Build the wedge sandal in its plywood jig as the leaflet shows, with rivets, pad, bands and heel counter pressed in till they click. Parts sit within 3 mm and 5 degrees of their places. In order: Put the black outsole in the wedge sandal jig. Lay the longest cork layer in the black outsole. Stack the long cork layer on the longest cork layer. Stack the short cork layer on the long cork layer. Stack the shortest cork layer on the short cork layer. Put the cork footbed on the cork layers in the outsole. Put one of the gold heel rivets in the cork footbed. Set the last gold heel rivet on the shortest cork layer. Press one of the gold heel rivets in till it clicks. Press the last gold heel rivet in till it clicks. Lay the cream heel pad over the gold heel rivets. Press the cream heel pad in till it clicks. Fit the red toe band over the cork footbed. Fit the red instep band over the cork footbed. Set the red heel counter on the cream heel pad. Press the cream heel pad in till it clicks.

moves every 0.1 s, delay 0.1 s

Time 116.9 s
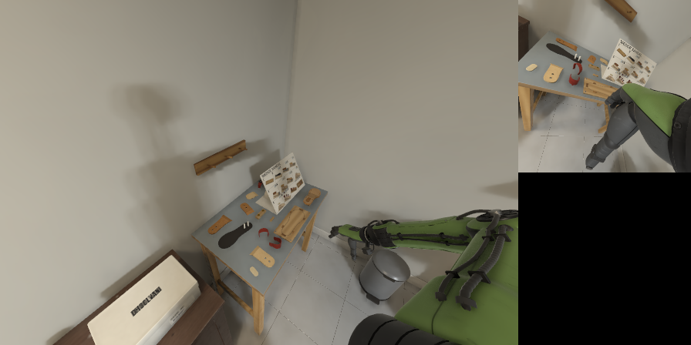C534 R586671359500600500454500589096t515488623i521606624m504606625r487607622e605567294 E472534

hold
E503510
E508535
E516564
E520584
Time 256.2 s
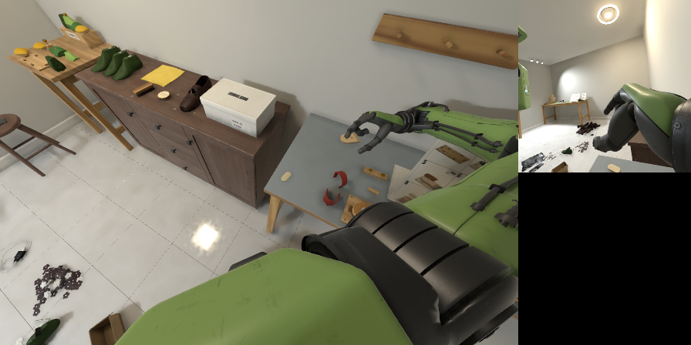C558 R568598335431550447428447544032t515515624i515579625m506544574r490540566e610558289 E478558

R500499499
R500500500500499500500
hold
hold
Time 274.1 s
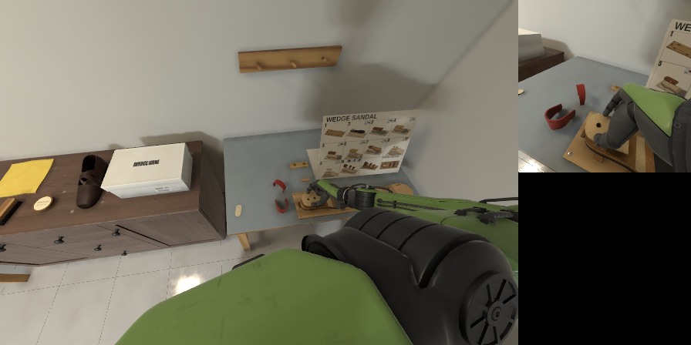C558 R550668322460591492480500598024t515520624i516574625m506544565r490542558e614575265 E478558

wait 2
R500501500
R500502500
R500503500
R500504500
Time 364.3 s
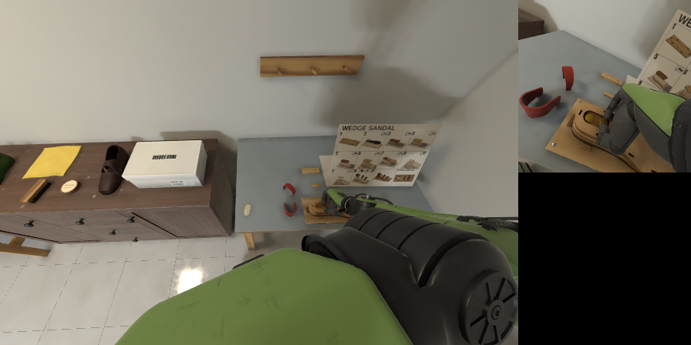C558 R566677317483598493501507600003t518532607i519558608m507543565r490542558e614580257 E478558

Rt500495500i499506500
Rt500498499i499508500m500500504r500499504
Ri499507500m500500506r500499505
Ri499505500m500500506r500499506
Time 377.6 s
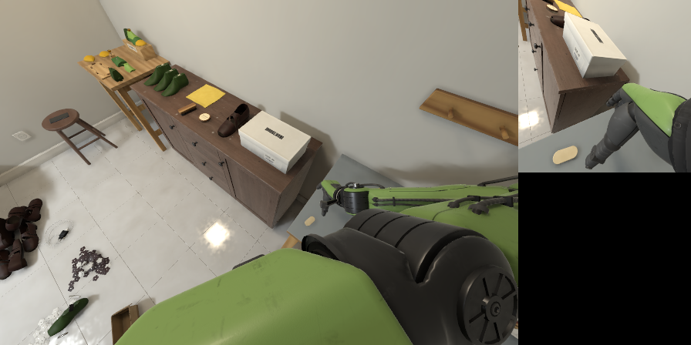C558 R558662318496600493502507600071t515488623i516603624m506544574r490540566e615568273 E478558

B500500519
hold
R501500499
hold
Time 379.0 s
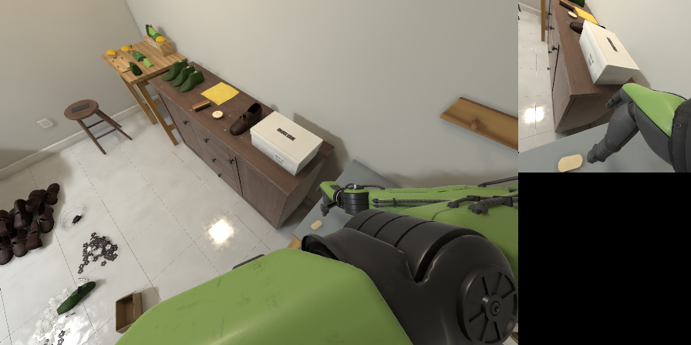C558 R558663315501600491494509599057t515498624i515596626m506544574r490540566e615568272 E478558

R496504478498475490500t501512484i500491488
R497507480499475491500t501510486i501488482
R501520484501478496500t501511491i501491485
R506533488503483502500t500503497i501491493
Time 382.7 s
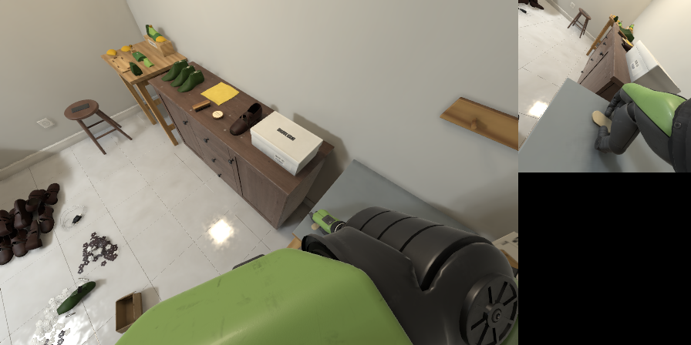C558 R560692301511599510446498584011t517528607i518563609m506544574r490540566e602598231 E478558

Rm500500497r500500497
R500500500t501505499i501495498m500500497r500500497
Rm500500497r500500497
Rt500504499i501494498m500500497r500500497
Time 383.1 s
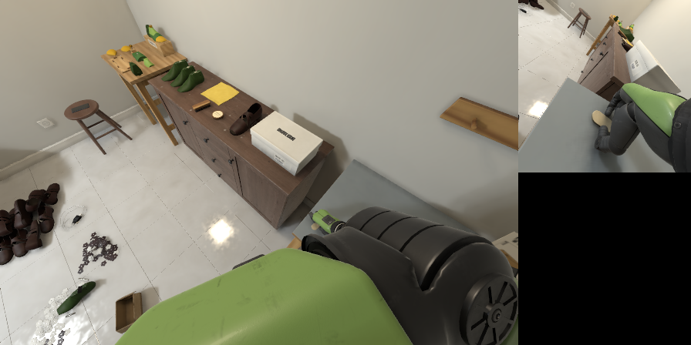C558 R560692301511599510446498584011t517528606i518564608m506544571r490540563e602598231 E478558

Rm500500497r500500497
R501493502498500499500
R504481504496500498500m500500497r500501497
R502468506494500496500
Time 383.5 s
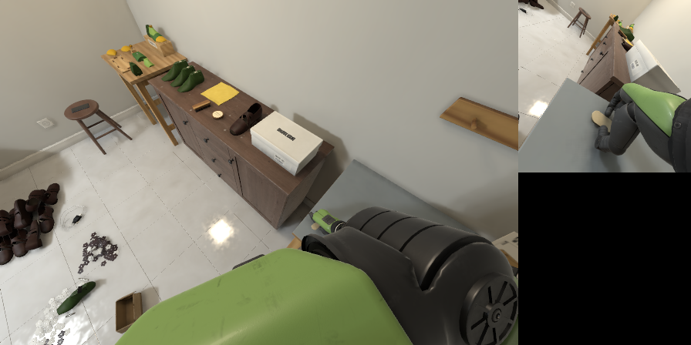C558 R560690301512599509446499584010t517528607i518564608m506544568r490540560e603596232 E478558

R496457506492501495500m500500497r500501498
R489456512495504496500
R483465525501508500500m500501498r500501499
R482477531507510503500
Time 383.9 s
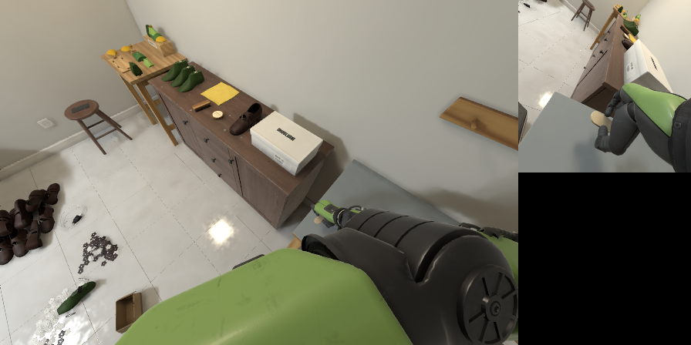C558 R559674304517598500448510585010t518528607i518564608m506544564r490542557e613581250 E478558

R484487529508509504500
R489494520506506503500
R495499510
R498501504501500500500
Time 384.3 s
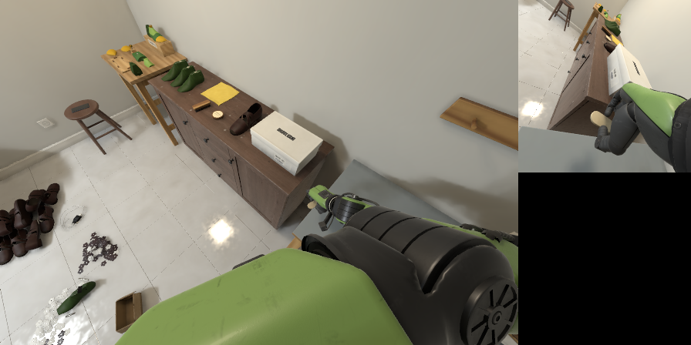C558 R552667316513599506459499591011t518528607i518564608m506545563r490542556e611588251 E478558

hold
hold
hold
hold
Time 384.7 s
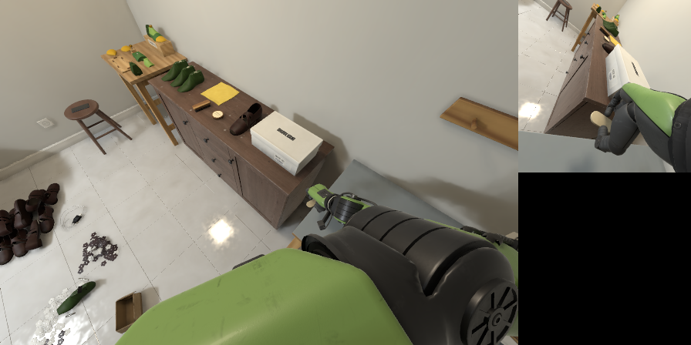C558 R552668317513599508459498591011t518528607i518564608m506545563r490542556e610589250 E478558

B500500496
B500500487
B500500477
B500500468
B500500459
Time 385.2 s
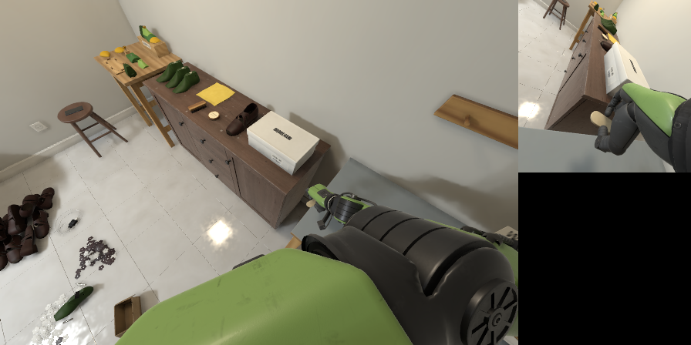C558 R552668317513599508459498591011t518528607i518564608m506545563r490542556e610589250 E478558

B500500451
R501500500 B500500444
B500500437
R500500499 B500500431
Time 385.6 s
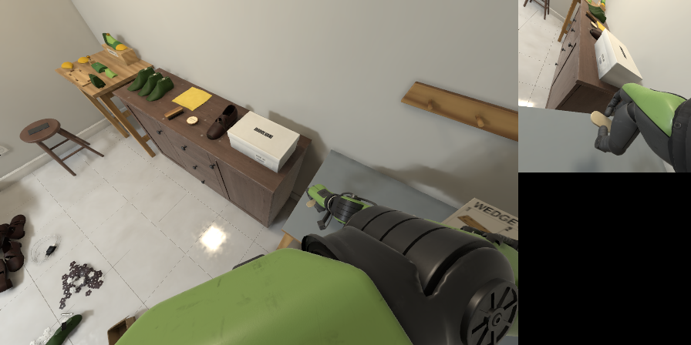C558 R552668317513599507459499591011t518528607i518564608m506545563r490542556e610589250 E478558

B500500426
B500500423
B500500420
B500500418
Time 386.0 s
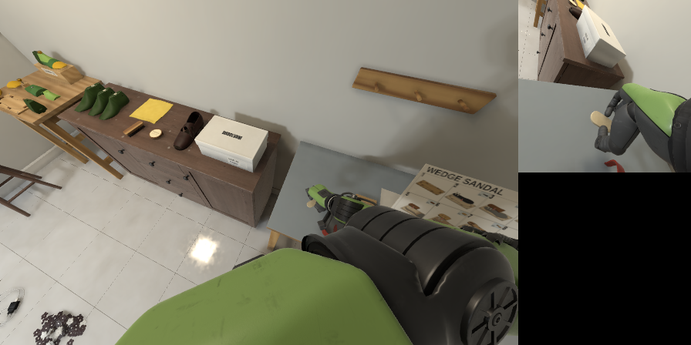C558 R552668316513599507459499591011t518528607i518564608m506545563r490542556e610589250 E478558

B500500418
Rt500504497r500501499 B500500419
B500500420
B500500421
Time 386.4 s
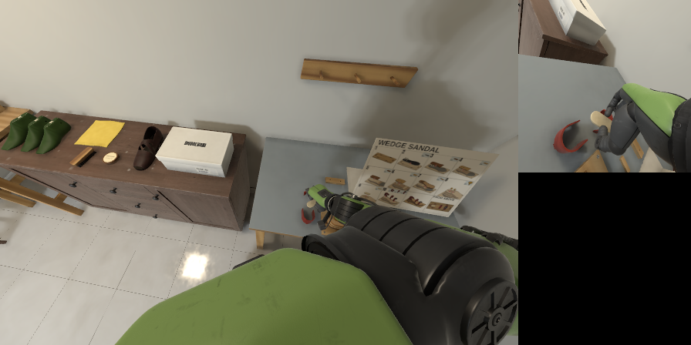C558 R552668316513599507459499591011t518528607i518564608m506545563r490543556e611589247 E478558

B500500426
B500500430
B500500436
B500500444
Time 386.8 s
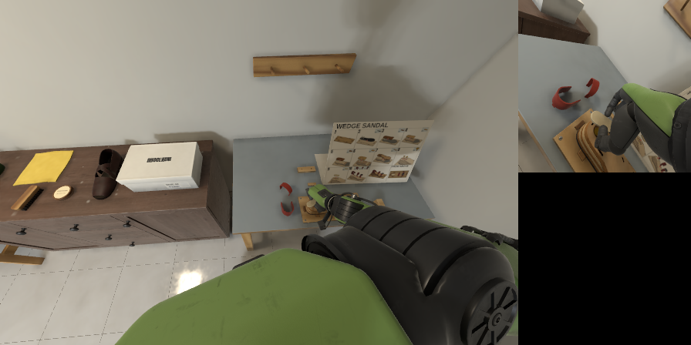C558 R552668316513599507459499591011t518529607i518564608m506545563r490543556e610589250 E478558

B500500451
B500500459
B500500467
B500500476
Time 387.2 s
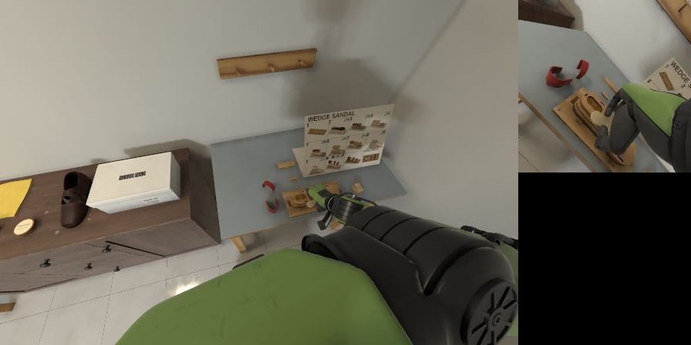C558 R552668316513599507459499591011t518529607i518564608m506545563r490543556e610589250 E478558

B500500486
R499500501
hold
hold
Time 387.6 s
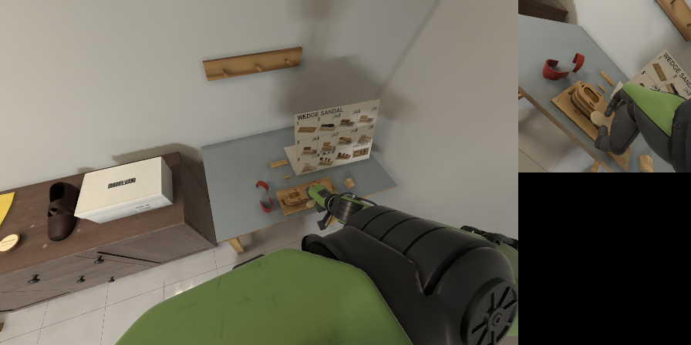C558 R552668317513599508459498591011t518529607i518564608m506545563r490543556e610589250 E478558

hold
R499500501501500500500
R494500510503503502500
R487501520506506504500
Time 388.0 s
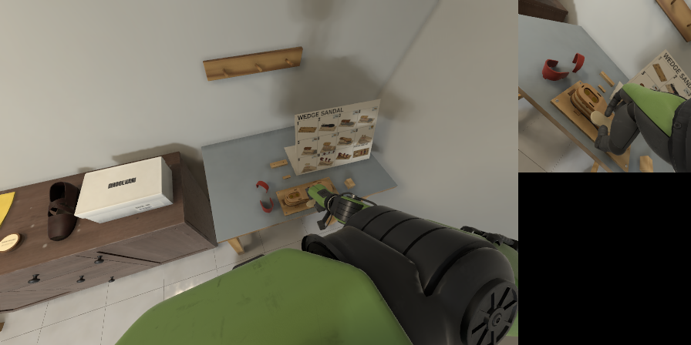C558 R552668317513599508459498591011t518529607i518564608m506545563r490543556e609590250 E478558

R479502529508508506500
R473504533508508508500
R479512524505506506500
R489518512
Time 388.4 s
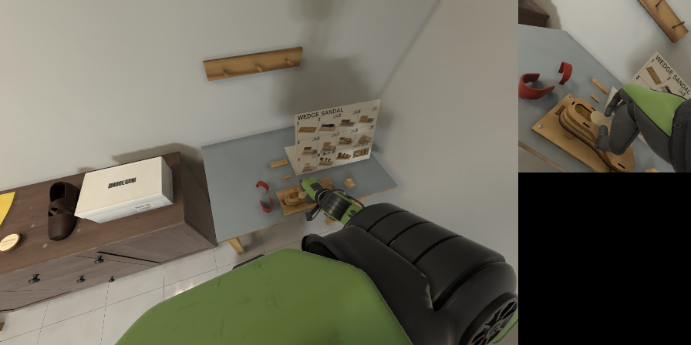C558 R544669328506598517469486594011t518529607i518564608m506545563r490543556e597607244 E478558

R496513504
R500505501
hold
hold
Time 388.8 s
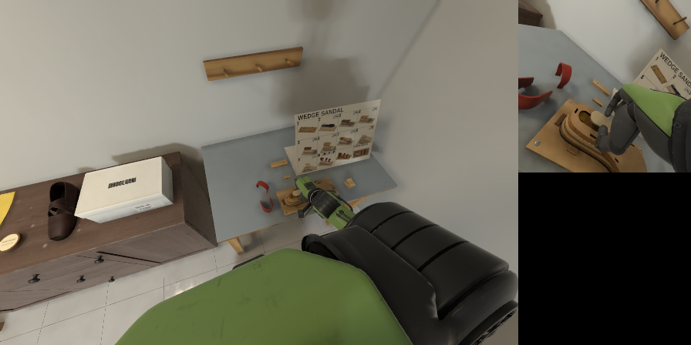C558 R541674331504598518472484595011t518529607i518564608m506545563r490543556e589615242 E478558

hold
hold
hold
B500500505
R499500500 B500500519
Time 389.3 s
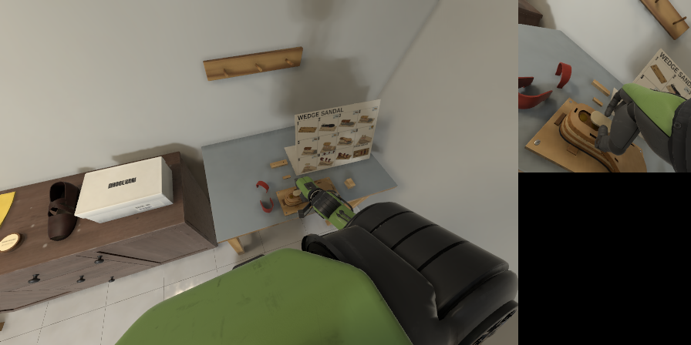C558 R541674331504598518472484595011t518529607i518564608m506545563r490543556e590614242 E478558

B500500537
R498500501 B500500548
B500500548
B500500536
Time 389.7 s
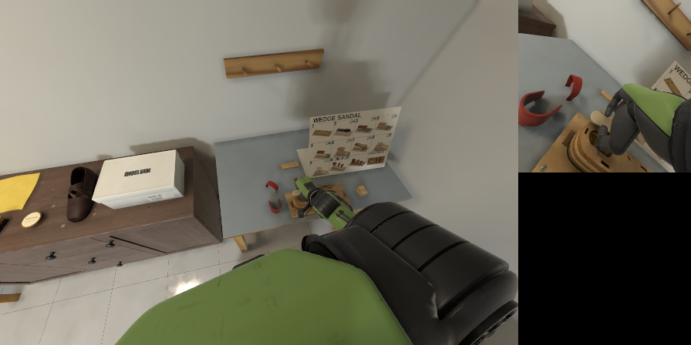C558 R540674331504598518472484595011t518529607i518564608m506545563r490543556e590615240 E478558

B500500517
R501499499500500501500
hold
hold
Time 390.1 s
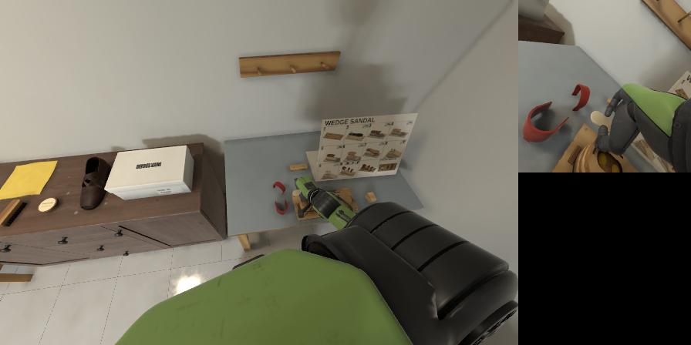C558 R540674331504598518472484595011t518529607i518564608m506545563r490543556e589615242 E478558

hold
R500500500
hold
hold
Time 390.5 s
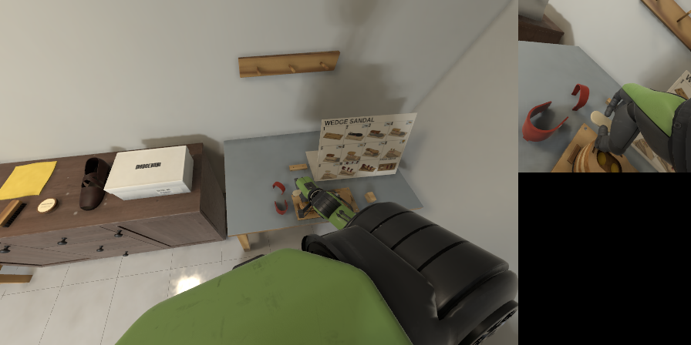C558 R541674331503598518472484595011t518529607i518564608m506545563r490543556e590614242 E478558

hold
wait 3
R508500495497503500500
R516500489495506500500
R524500483493508499500
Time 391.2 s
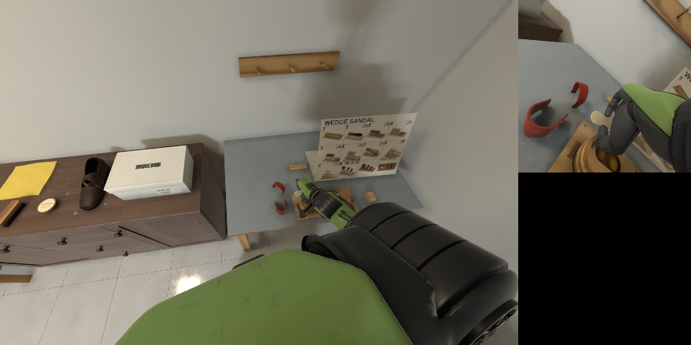C558 R543674330504599515475486596011t518529607i518564608m506545563r490543556e591613242 E478558

R527501481492510499500
R521503485494508499500
R511504491496505499500
R504504496
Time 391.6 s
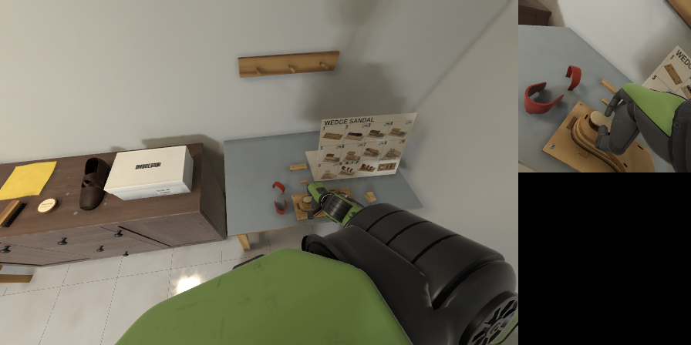C558 R552675323506600505486496599011t518529607i518564608m506545563r490543556e600604244 E478558

R501504499
hold
hold
hold
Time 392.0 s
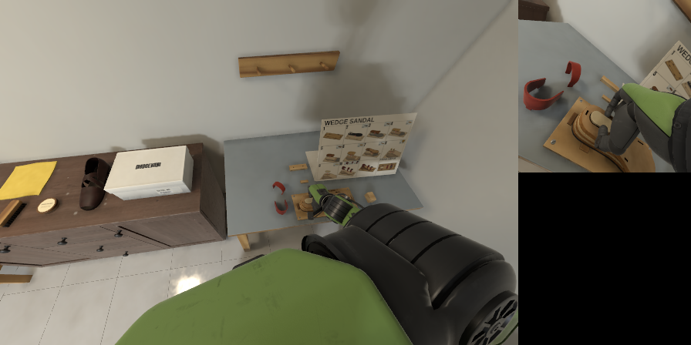C558 R553676322507600504487497599011t518529607i518564608m506545563r490543556e600604243 E478558

R499501500
R499503500e500504500
R500505500e501505500
hold
hold
